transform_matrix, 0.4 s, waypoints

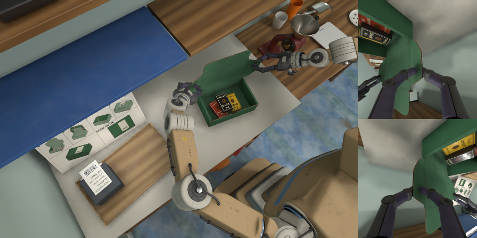R 553 -131 1027, 69 42 -59, -52 85 0, 1, tips 0 -7 145, 0 11 145. L 619 152 1026, 43 -68 -59, 84 54 0, 2, tips 0 10 144, 0 -9 145. Base. Camera 249 485 1874, 31 -22 -93, -57 -82 0
right matrix: -0.501 -0.520 0.691 0.553 -0.302 0.854 0.424 -0.131 -0.811 0.004 -0.585 1.027; gripper: 0.001; thumb: 0.000 -0.007 0.145; index: 0.000 0.011 0.145
left matrix: -0.319 0.843 0.433 0.619 0.497 0.537 -0.681 0.152 -0.807 -0.002 -0.591 1.026; gripper: 0.002; thumb: 0.000 0.010 0.144; index: 0.000 -0.009 0.145
base: 0.000 0.000 0.000

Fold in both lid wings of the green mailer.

right matrix: -0.504 -0.500 0.705 0.549 -0.293 0.866 0.405 -0.131 -0.813 -0.003 -0.583 1.027; gripper: 0.000; thumb: 0.000 0.013 0.132; index: 0.000 -0.022 0.125
left matrix: -0.331 0.831 0.447 0.615 0.490 0.557 -0.671 0.153 -0.806 -0.003 -0.591 1.026; gripper: 0.000; thumb: 0.000 -0.011 0.133; index: 0.000 0.021 0.126
